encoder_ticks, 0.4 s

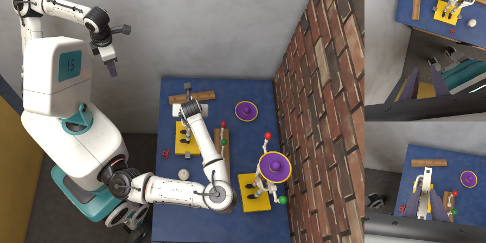R joints 123 58 -110 125 -82 62 23, 444 -156 293, 34 31 -89, 68 -74 0, 25. L joints 141 34 -94 107 138 -100 53, 301 118 456, -1 0 -100, -39 -92 0, 30. Torso joints 393. Base. Camera -40 -561 1474, 33 30 -90, 69 -72 1
3448,2710,794,3469,1114,2756,2315,25,3655,2438,975,3267,3622,905,2648,30,393,0,0,2048

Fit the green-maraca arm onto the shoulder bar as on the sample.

3467,2707,796,3462,1135,2766,2308,31,3655,2438,975,3266,3623,904,2648,30,393,0,0,2048
